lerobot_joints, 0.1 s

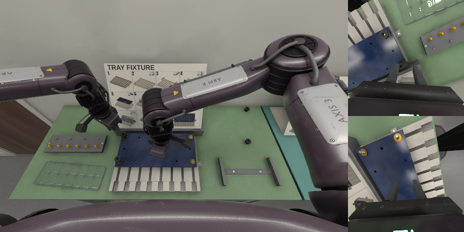R joints 97 4 -109 106 -70 2 116, 350 41 120, 0 0 -100, -97 26 0, 38. L joints 109 53 -124 111 -69 4 115, 440 257 137, -1 0 -100, 50 87 0, 38. Torso joints 820. Base. Head 0 54. Camera 130 -1 671, 58 0 -81, 0 -100 0
{"right_j1.pos": 97.0, "right_j2.pos": 4.0, "right_j3.pos": -109.1, "right_j4.pos": 105.5, "right_j5.pos": -70.1, "right_j6.pos": 1.6, "right_j7.pos": 115.6, "right_grip.pos": 35, "left_j1.pos": 109.0, "left_j2.pos": 53.4, "left_j3.pos": -123.8, "left_j4.pos": 110.5, "left_j5.pos": -69.0, "left_j6.pos": 4.4, "left_j7.pos": 114.5, "left_grip.pos": 34, "t1.pos": 819.9, "forward.pos": 0.0, "left.pos": 0.0, "turn_left.pos": 0.0, "pan.pos": 0.0, "tilt.pos": 54.0}

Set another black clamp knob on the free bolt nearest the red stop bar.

{"right_j1.pos": 97.0, "right_j2.pos": 3.7, "right_j3.pos": -109.1, "right_j4.pos": 105.3, "right_j5.pos": -70.2, "right_j6.pos": 1.6, "right_j7.pos": 115.8, "right_grip.pos": 35, "left_j1.pos": 109.1, "left_j2.pos": 53.8, "left_j3.pos": -123.9, "left_j4.pos": 110.6, "left_j5.pos": -68.9, "left_j6.pos": 4.3, "left_j7.pos": 114.3, "left_grip.pos": 34, "t1.pos": 819.9, "forward.pos": 3.0, "left.pos": -32.2, "turn_left.pos": 0.0, "pan.pos": 0.0, "tilt.pos": 54.0}
